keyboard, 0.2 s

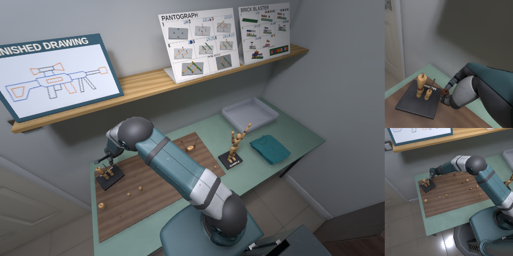R -488 766 443, -21 96 -19, -59 3 81, 7, tips 15 31 124, 15 63 125, 7 44 67. Base. Head -28 47. Camera 947, 0 73 68, 100 0 0

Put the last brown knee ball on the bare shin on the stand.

> a24 r13 w3 q1 x7
